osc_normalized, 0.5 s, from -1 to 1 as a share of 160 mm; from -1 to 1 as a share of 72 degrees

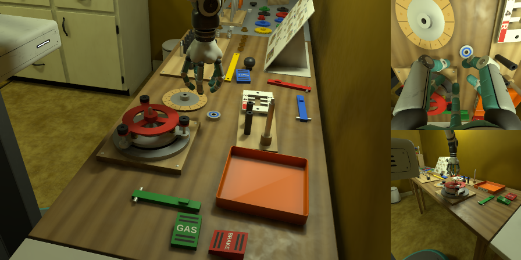R 565 319 124, 0 0 -100, 63 -78 0, 50, tips 0 -33 147, 31 -10 146, 20 26 147, -19 27 147, -31 -10 147. Camera 787 -616 613, -21 80 -56, 96 27 2

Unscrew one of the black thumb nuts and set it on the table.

[-0.646, -0.362, 0.058, 0.001, 0.001, -0.116, 0.37, 0.000, 0.000, 0.000, 0.000, 0.000, 0.000, 0.000, 0.000, 0.000, 0.000, 0.000, 0.000, 0.000, 0.000, 0.000]
